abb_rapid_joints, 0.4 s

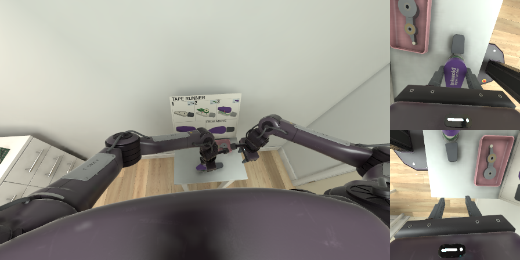R joints 34 64 -63 107 -71 -28 28, 358 -293 110, 0 0 -100, 100 9 0, 50. L joints 54 -2 -98 70 -64 -30 70, 348 -114 53, 1 -11 -99, -100 -8 0, 52. Torso joints 872. Base. Head -6 57. Camera 124 -9 790, 53 -5 -84, -10 -99 0
T_ROB_R: MoveAbsJ [34.3,64.5,-63.2,107.4,-70.9,-27.6,27.6], vmax, fine, tool0;
T_ROB_R: g_MoveTo 50.2;
T_ROB_L: MoveAbsJ [54.0,-1.9,-97.6,70.4,-63.7,-29.9,70.3], vmax, fine, tool0;
T_ROB_L: g_MoveTo 51.6;
Set_torso [872.4];
Set_base [0.0,0.0,0.0];
Set_head [-5.8,57.3];

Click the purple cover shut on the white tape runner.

T_ROB_R: MoveAbsJ [34.3,64.5,-63.2,107.3,-70.8,-27.6,27.6], vmax, fine, tool0;
T_ROB_L: MoveAbsJ [53.1,-0.9,-98.2,71.3,-61.6,-30.2,69.4], vmax, fine, tool0;
T_ROB_L: g_MoveTo 38.4;
